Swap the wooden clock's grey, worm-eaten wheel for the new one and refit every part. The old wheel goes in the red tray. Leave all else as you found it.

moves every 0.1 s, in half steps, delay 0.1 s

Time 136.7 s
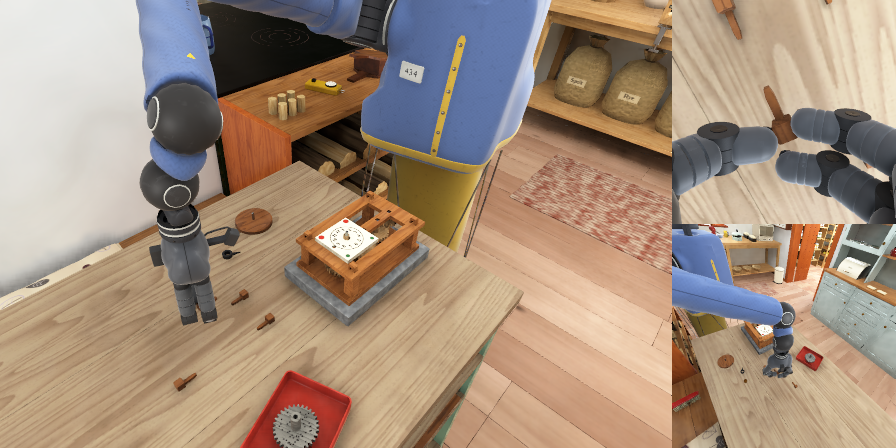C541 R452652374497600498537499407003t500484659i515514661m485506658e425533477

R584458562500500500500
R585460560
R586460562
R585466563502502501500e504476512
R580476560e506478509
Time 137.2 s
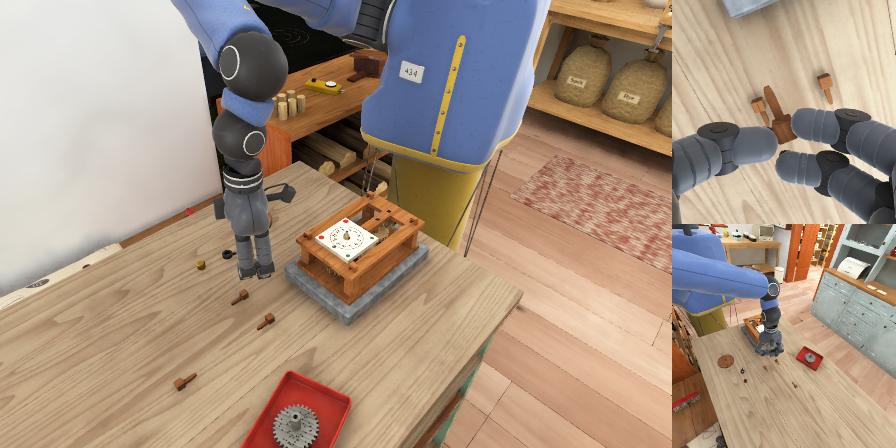C541 R471643388497600497537498407003t500484659i515514661m485505658e424526483

R565494547e504492501
R544512531
R523512515t500506497i500491496m500499500
R510506507501500498500
hold
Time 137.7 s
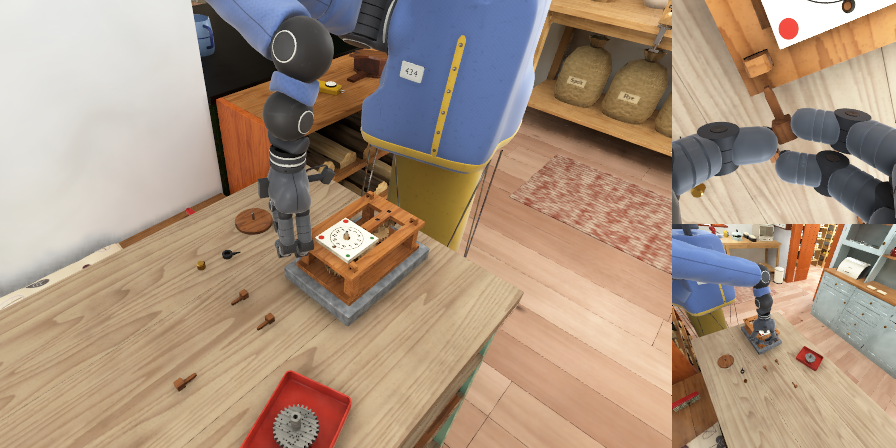C541 R483643397496600497536498407003t500484659i515514661m485505658e425525483

hold
hold
R503500502499504497500
R502502504498508496500
R504502505
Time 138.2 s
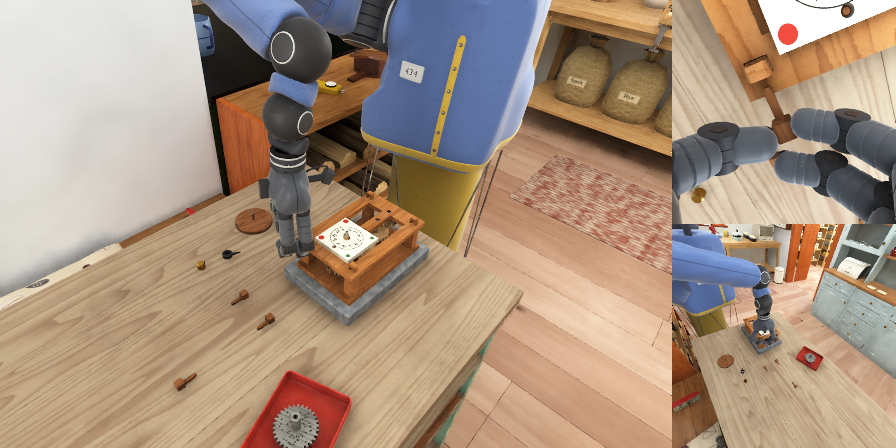C541 R483644398498600496533497406003t500484659i515514661m485505658e423526484

R507500507
R512500508
R512500508
R509500508504500498500
R509500508506500494500
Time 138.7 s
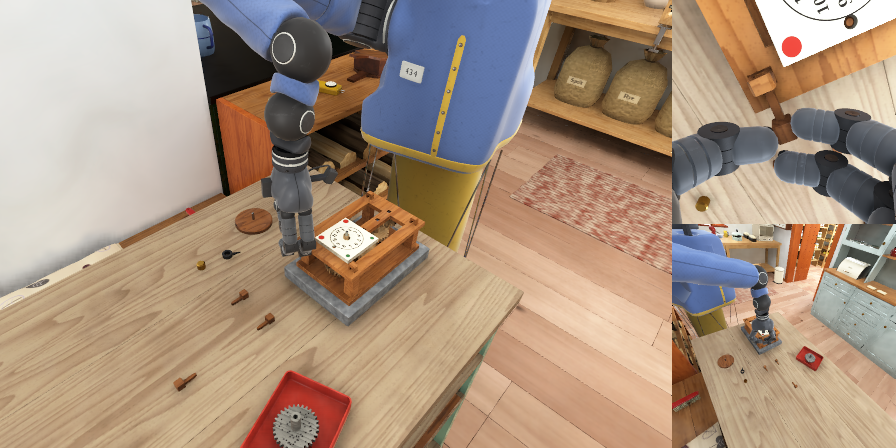C541 R485644400499600498532498405003t500484659i515514661m485505658e423527485

R509502508507500493500
R511502509506500494500
R512500510
R513500509
R512500510
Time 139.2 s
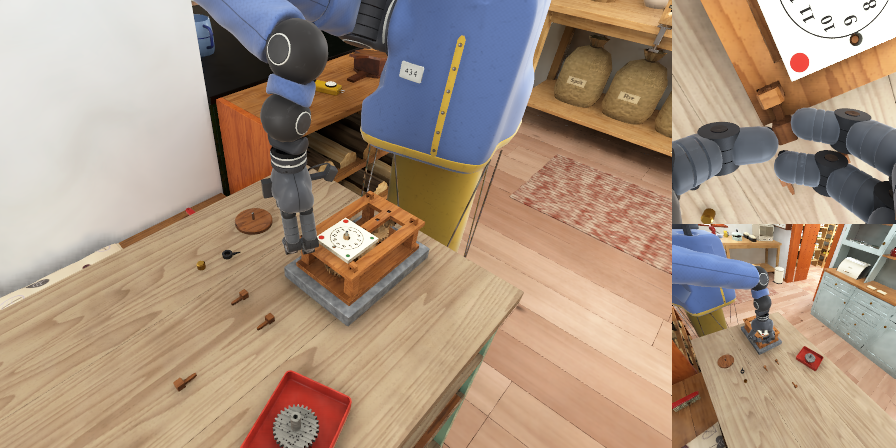C541 R487644402502600501532500405003t500484659i515514661m485505658e422528485

R512500510499500502500
R512500510498500503500
R512500510i500490495
hold
hold
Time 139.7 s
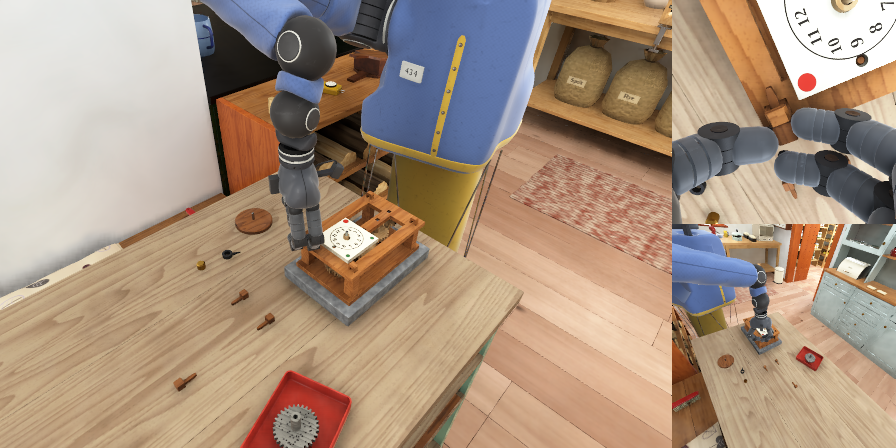C541 R489644403501600500532499405003t500485659i515514661m485505658e422528485

R502498501
hold
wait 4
R497500493
R492500487
R487500484
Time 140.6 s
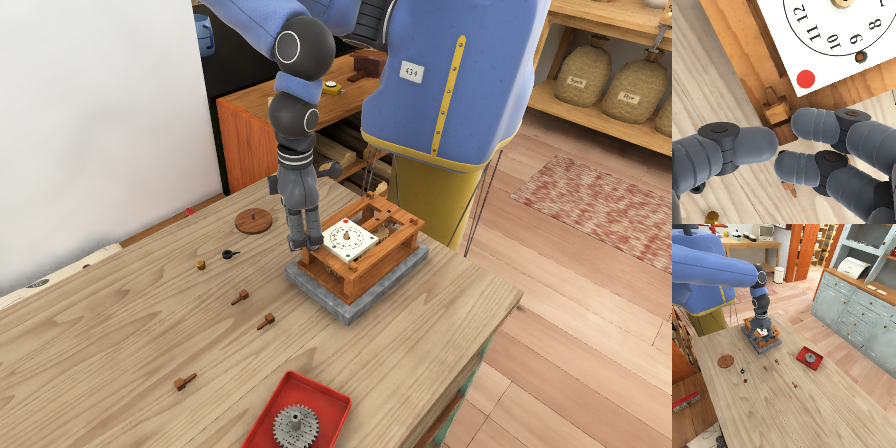C541 R487644402501600500532500405003t500484659i515514661m485505658e422528484

R487500484
R487500484
R487498484
R492494487
R496490492
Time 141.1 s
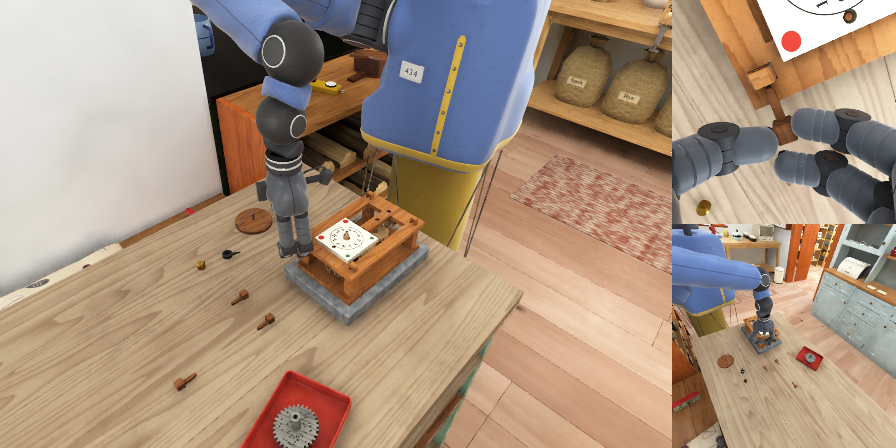C541 R483644398501600500532500405003t500484659i515514661m485505658e422529484

R499490497
hold
hold
Rt500505498i500490494
R503496499
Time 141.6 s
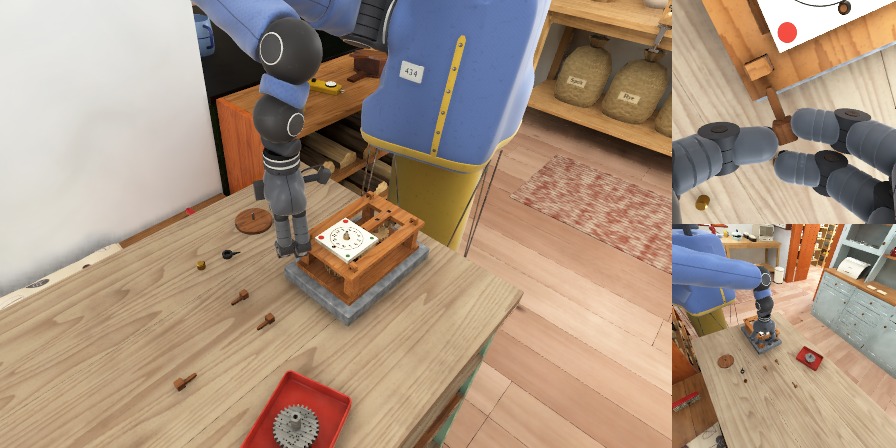C541 R483643398501600500532500405003t500484659i515514661m485505658e423528484

R503486499e504486505
R504476501497498501500e510470511
R505478503493494500500e507464519
R504492505490490501500e495480523
R503508502e490502512
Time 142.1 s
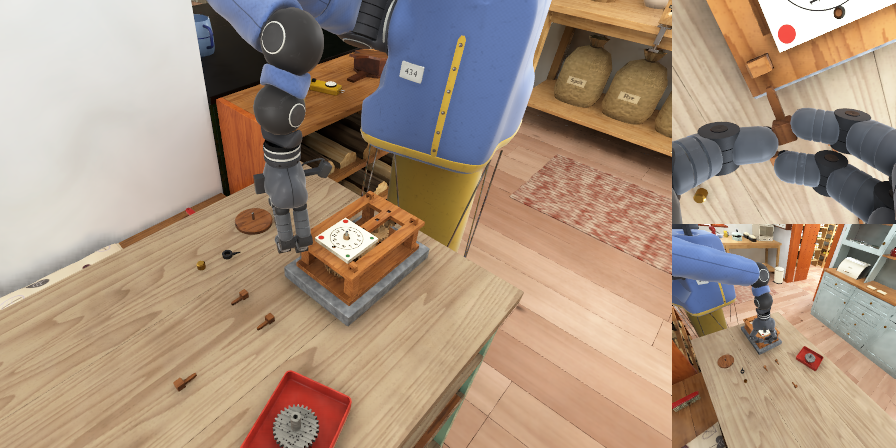C541 R483640398501600496536496407003t500484659i515514661m485505658e424522487

R502520501496498499500e490516501
R503514499
hold
R503496502
hold
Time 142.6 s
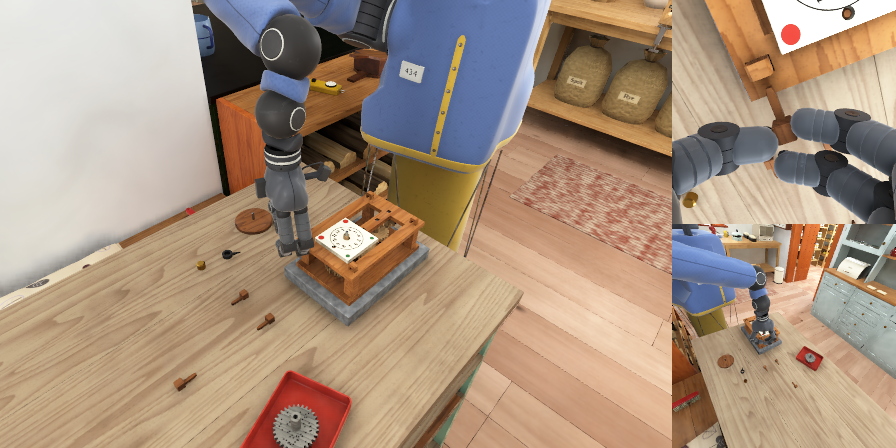C541 R483643398501600494537494407003t500484659i515514661m485505658e423523488

hold
hold
R504500501502500501500
R504502501504500505500
R506502502504498505500
R508502505
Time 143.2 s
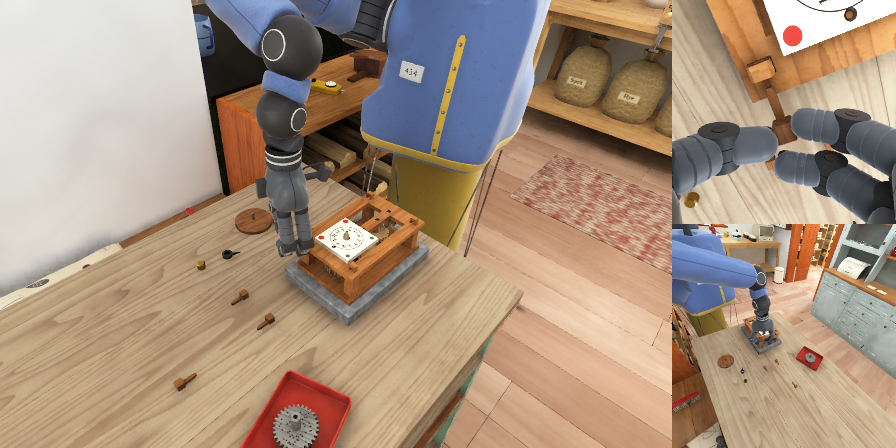C541 R484644398499600496538496407003t500484659i515514661m485505658e425523486

R509500508
R509500508
R509500508503500499500
R509500508505500496500
R509500508506500494500
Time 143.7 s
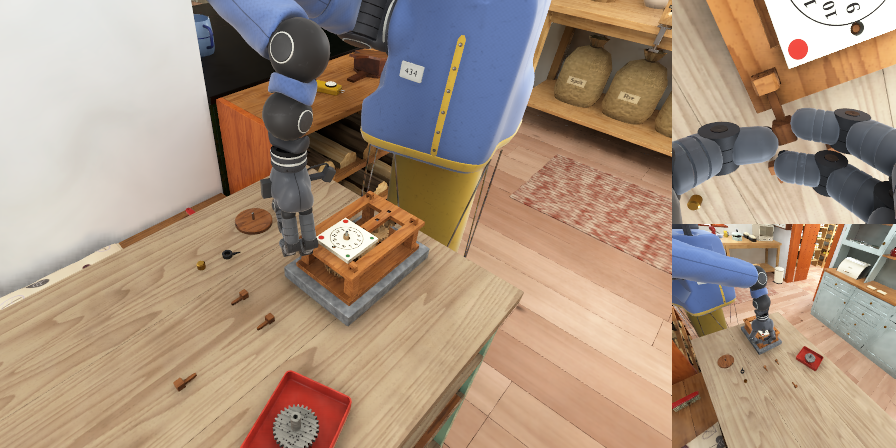C541 R485644400500600498538498408003t500484659i515514661m485505658e425523485

R509500508506500494500
R511500509505500496500
R512500510
R512500510
R511498509499500502500
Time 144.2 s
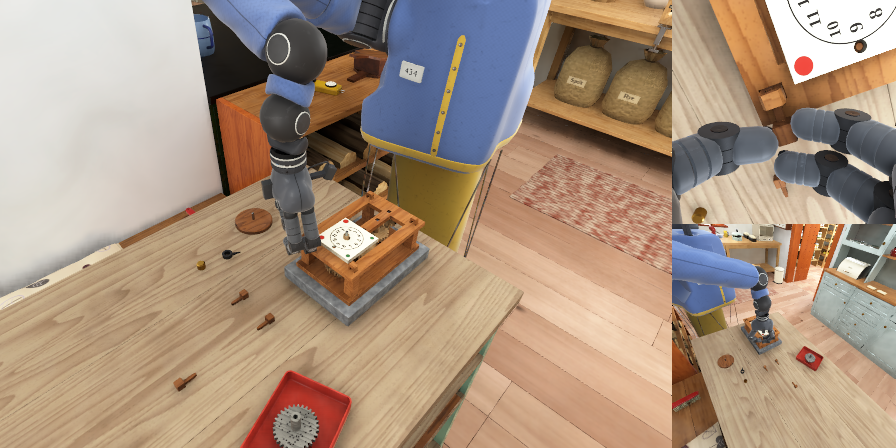C541 R487644402504600501538499407003t500484659i515514661m485505658e424524485

R511498509
R512498510499500502500
R510498507
R507498504499500502500
hold
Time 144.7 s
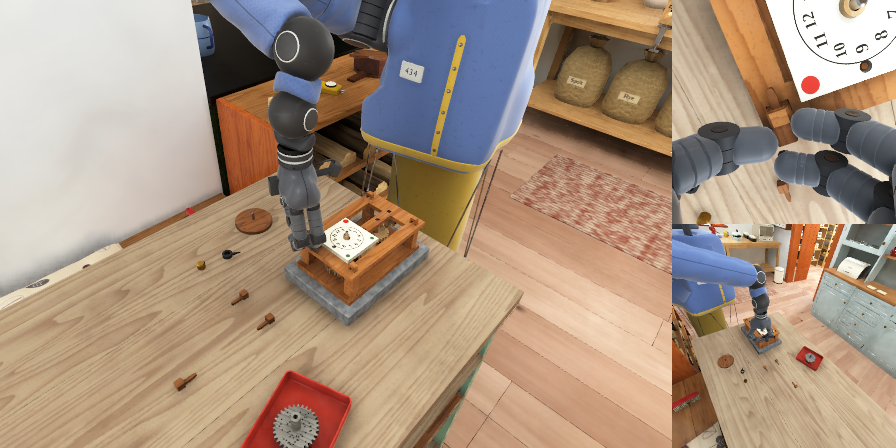C541 R489644403502600500538499407003t500484659i515514661m485505658e424524486

hold
R506498502t500504499i500492495
R504498501t500501500i500497499
Rt500499500i500501500m500501500
Rt500498500i500502500m500502500
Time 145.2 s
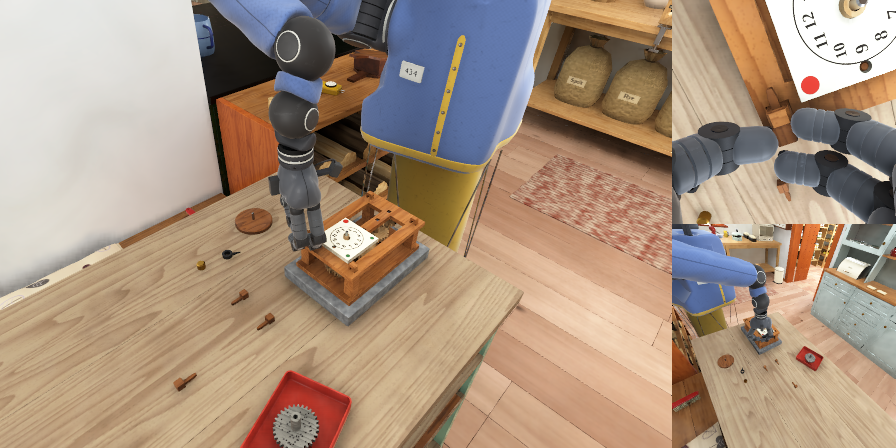C541 R489644403502600500538499407004t500484659i515514661m485505658e424524485

Rt500496500i500504500m500504500
R503494499t500495500i500505500m500505500
R499474494t500492499i500508499m500514501e502488508
R491454485t500496499i500505499m500513502e508476510
R474454464e511482502
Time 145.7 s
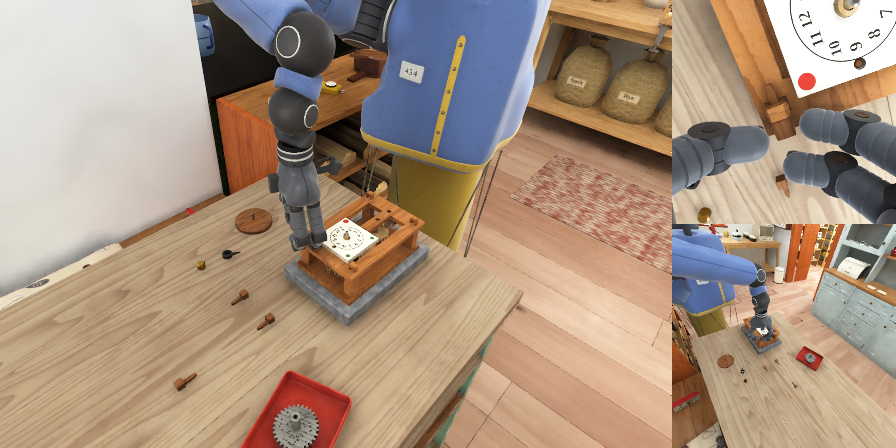C541 R488640402502600500538499407020t500476659i515521660m485516658e425521487

R456472440m500505502e512496486
R444500425e513512473
R440518420e515522462
R442530421m500501500e515530459
R441532423498498503500e521530454
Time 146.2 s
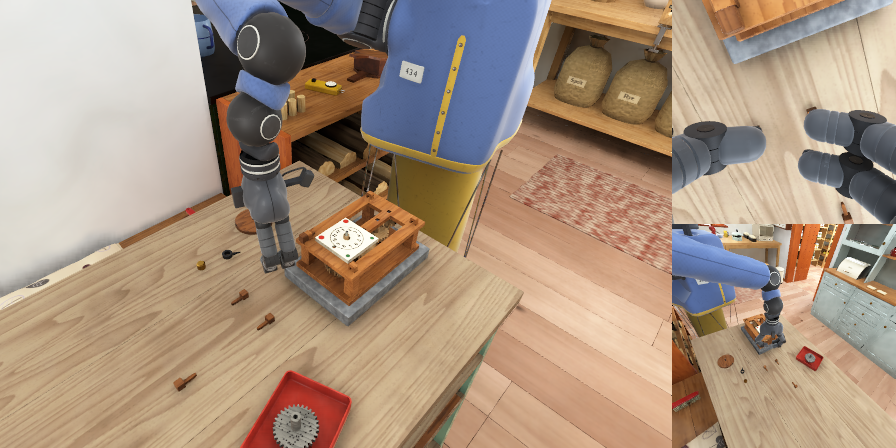C541 R472641381503600501538500407023t500477658i515522660m485521660e429523480

R442534424e522534452
R443536422e524538449
R443536422498500503500e528540447
R441538423e532542444
R442536424
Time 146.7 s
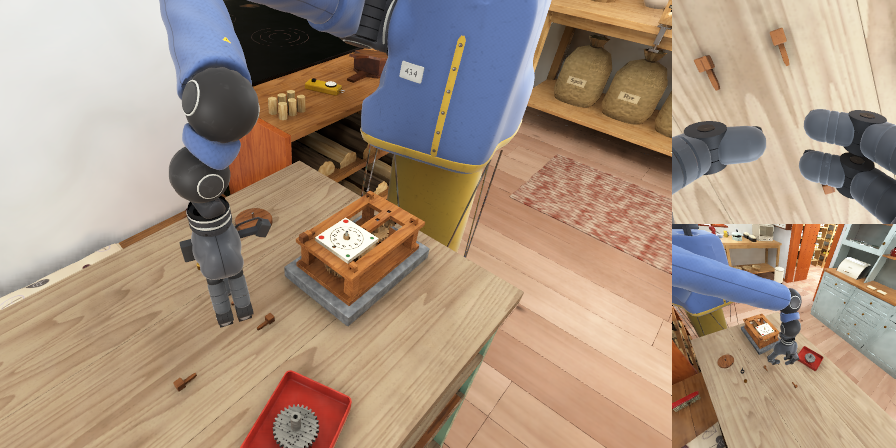C541 R457650363502600501539500408023t500477658i515522660m485522660e437531466

R442536424498498503500
R442536424
R446536426
R454528439498500503500
R468520455e544540455
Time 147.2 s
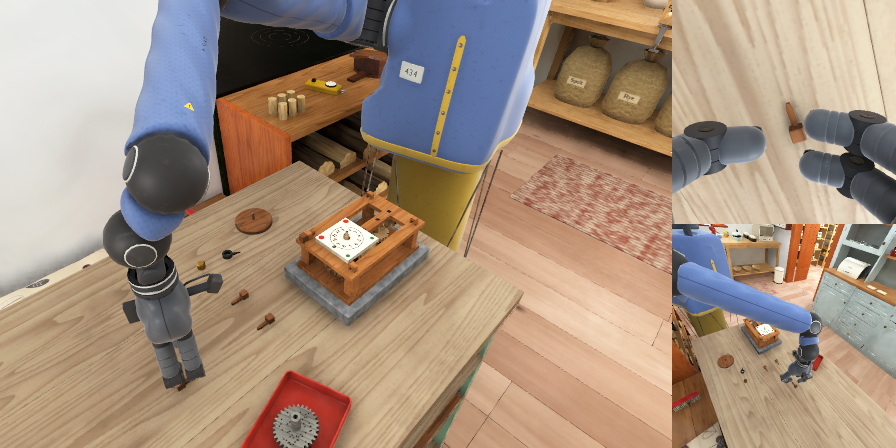C541 R441660342501600501540500408023t500477658i515522660m485522660e448545451

R484508477
R497500493498500503500
hold
hold
R502524501e497536491
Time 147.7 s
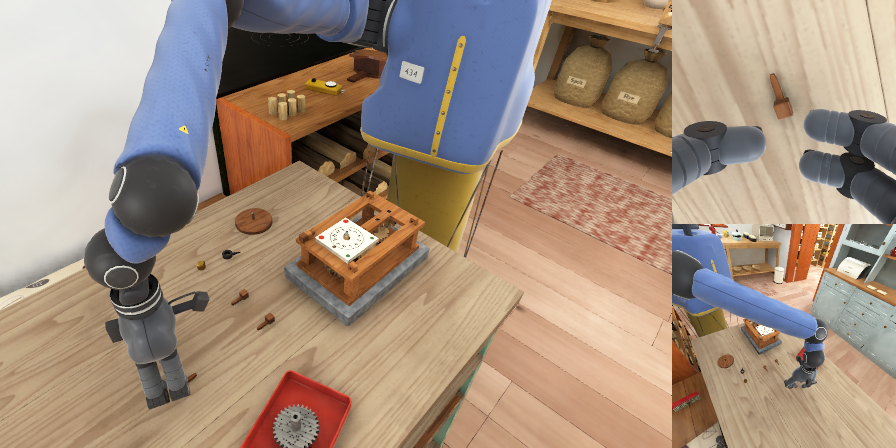C541 R440661340500600500540500408023t500477658i515522660m485522660e451546449

R502546501499502502500e492556487
R503552502e495554485
R502536501t500504500i500496500m500496500e500536488
R503518502t500505500i500495500m500495500e501526491
R502506504i500495500m500495500
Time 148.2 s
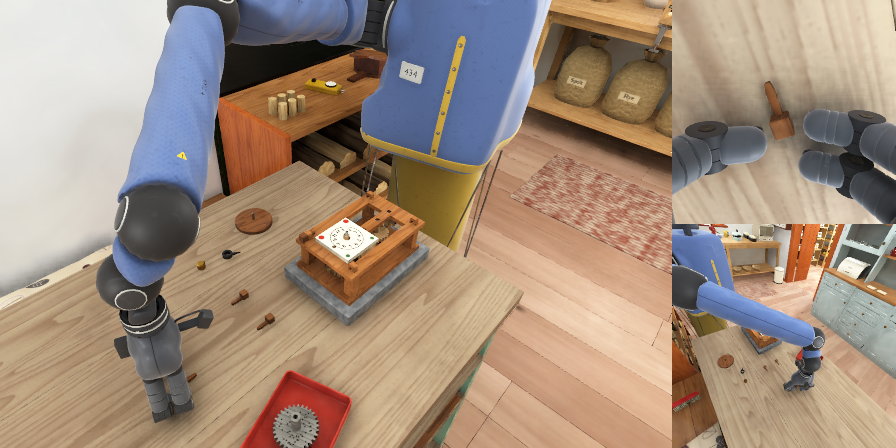C541 R440672340500600500539500408016t500480658i515519660m485518660e449554448

Rt500504500i500495500m500495500
Rt500503500i500495500m500495500
Rt500503500i500495500m500495500
Rt500503500i500495500m500495500
Rt500499500i500500499m500495500
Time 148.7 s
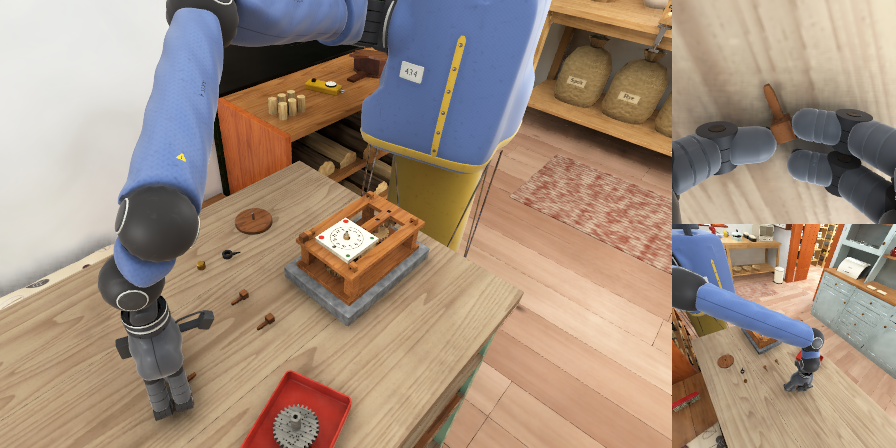C541 R440672340500600500539500408007t500484659i515514661m485511660e448555448

Rm500495500
Rt500501499i500498499m500500499
Rt500504498i500496499m500499499
R505492503t500507497i500494498m500498498
R518474509
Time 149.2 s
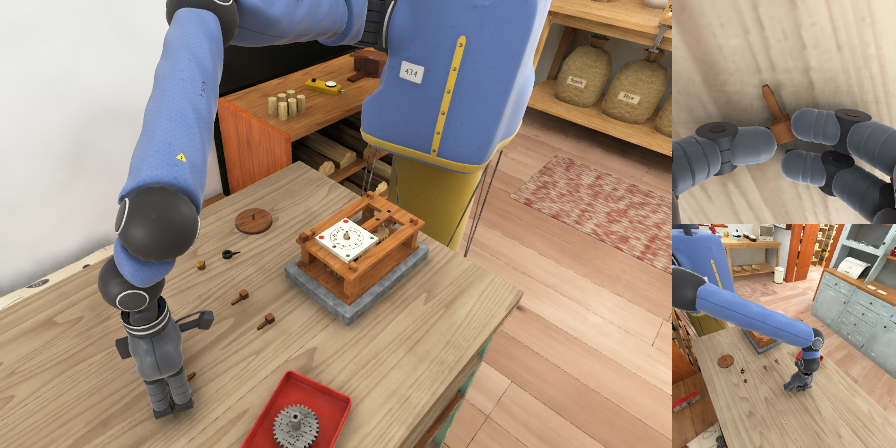C541 R440671341500600500539500408005t500484658i515514661m485508659e448555448

R534452518t500506497i500493497m500497498
R557438533499502502500t500506497i500492497
R579436544
R590442552500502500500e486452529
R595448553500502500500m500499500e492456523
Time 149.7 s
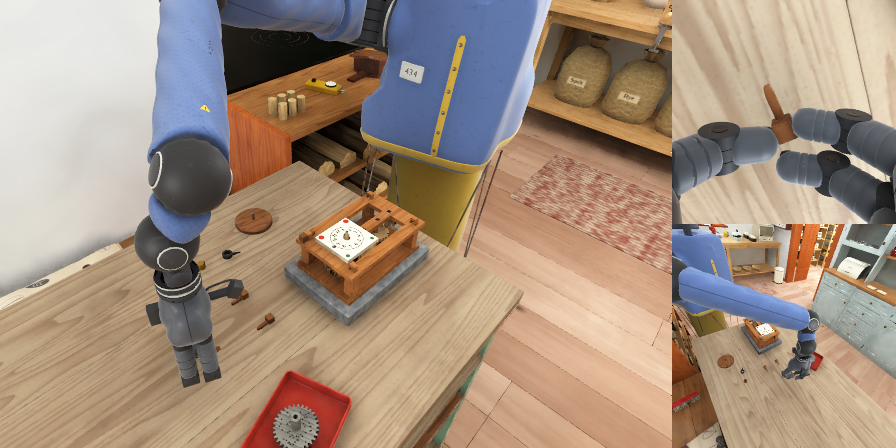C541 R458657350498600498538499407003t500485659i515514661m485506657e443542456

R595450553500502500500e493464522
R596452554500502500500e496468517
R596454554500504500500e501470513
R596452554e508466510
R596454554e525446509
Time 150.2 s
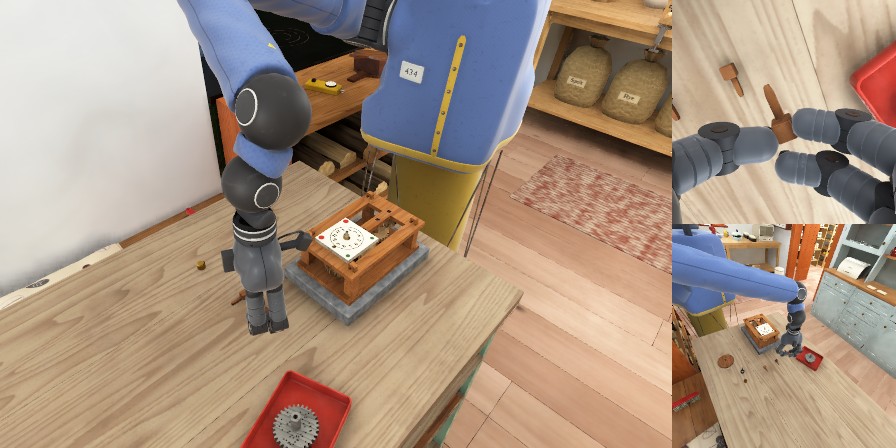C541 R480646363497600497535498407003t500485659i515514661m485505657e441531463

R597456552500502500500e528444509
R598468555e522464503
R592484553
R567510537503502499500
R542528520
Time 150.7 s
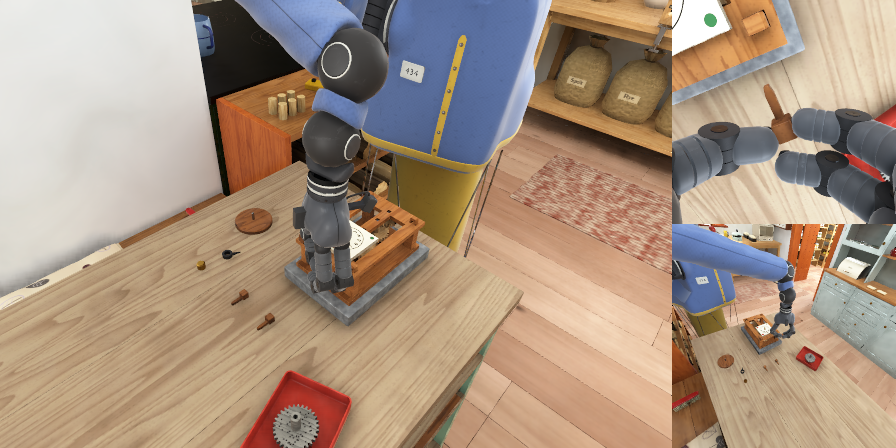C541 R503641376496600496534498406003t500485659i515514661m485505657e446522464

R521526509
hold
R503498502
hold
R503498502
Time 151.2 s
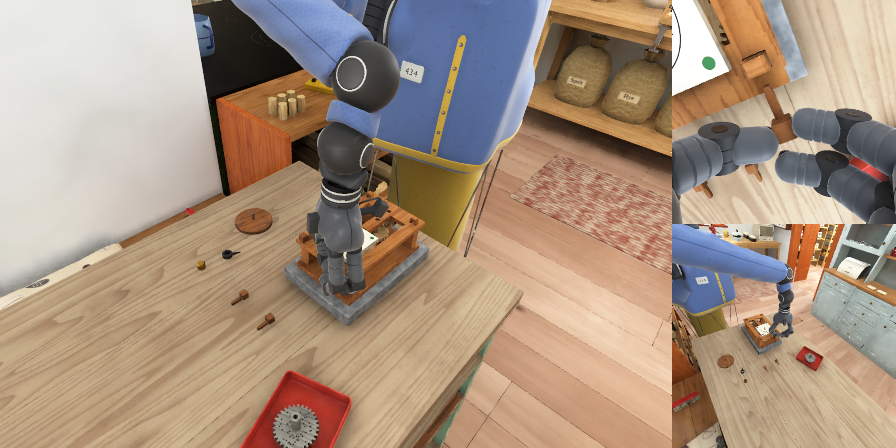C541 R504644376496600497534499406003t500485659i515514661m485505657e446524463

R503500502498502499500
R504502505
R506504506
R507502507
R510500507
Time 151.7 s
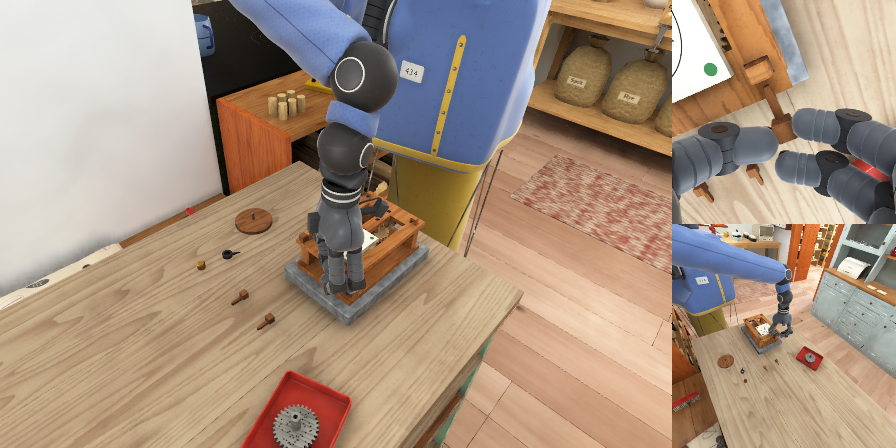C541 R505644377497600496533498406003t500485659i515514661m485505657e445525463

R509500508
R511500509504500498500
R511500509506500494500
R510500507507500493500
R509500508506500494500
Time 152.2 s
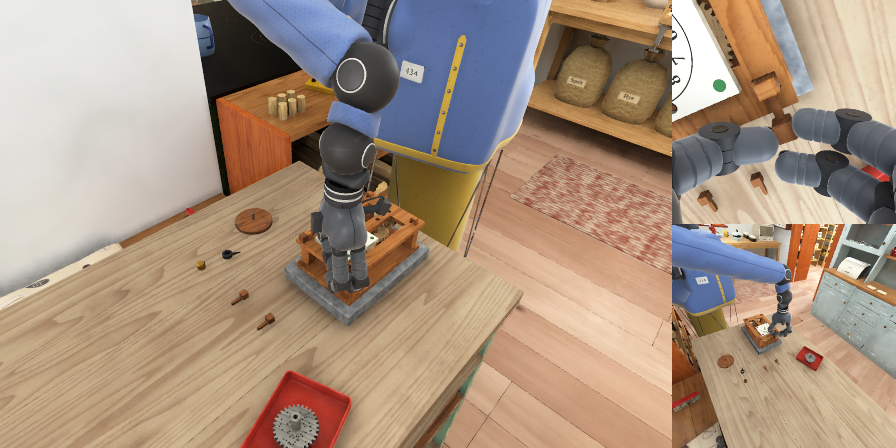C541 R507645379501600500533500406003t500485659i515514661m485505657e444526463

R512500510e501504498
R514500512e503500499
R512500510i500491495
R512500510499500502500
R513500509
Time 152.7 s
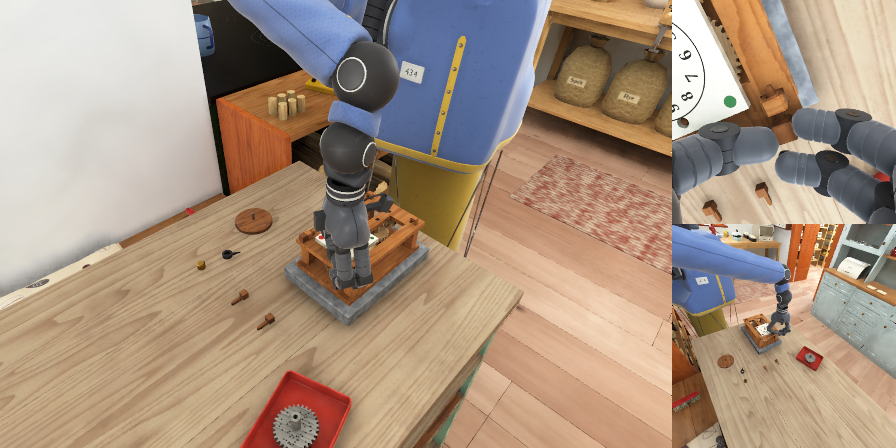C541 R509645382501600501533500406003t500485659i515514661m485505657e444526463

R512498508499500502500
R508498505499500502500
hold
hold
Rt500503499i500495498
R503498502t500499500i500499500
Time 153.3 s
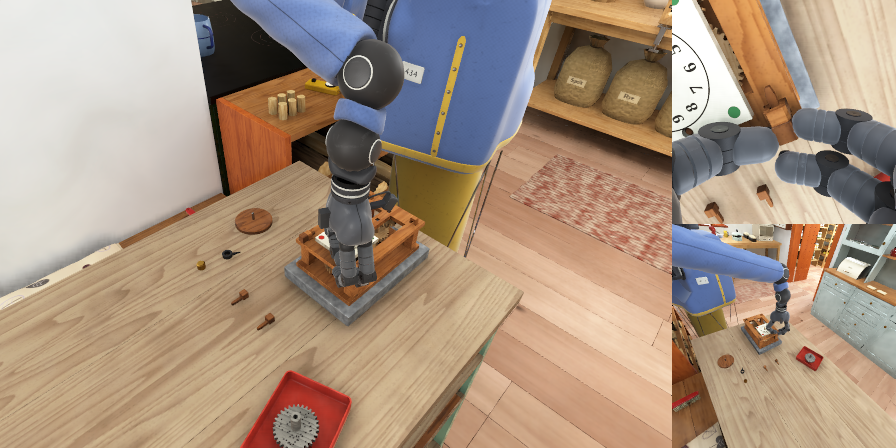C541 R510645382500600500533500406003t500485659i515514661m485505657e444525463

Rt500498500i500501500m500502500
Rt500497500i500503500m500503500
Rt500496500i500505500m500505500
R502496501t500492500i500508499m500512501
R497474501t500491500i500506499m500513502
